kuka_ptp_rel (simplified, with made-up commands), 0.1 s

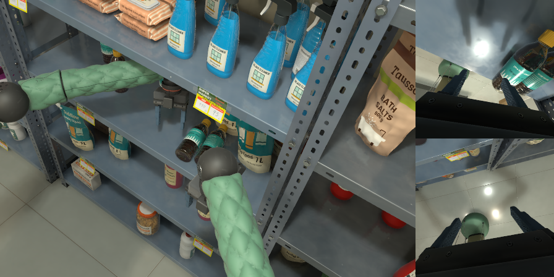R joints 99 62 -87 112 98 -98 50, 706 -352 199, 0 0 -100, 0 -100 0, 110. L joints 86 10 -80 49 101 -100 -119, 976 -16 87, -29 -20 -94, 37 -93 8, 77. Torso joints 610. Camera 255 -562 1073, 57 31 -76, 57 -82 9

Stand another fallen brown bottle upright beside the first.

R: PTP_REL {A1 0.01, A2 -0.03, A3 0.00, A4 0.02, A5 0.00, A6 -0.02, A7 0.05}
L: PTP_REL {A1 0.58, A2 -3.57, A3 -0.72, A4 -4.59, A5 -1.51, A6 -0.98, A7 -4.24}
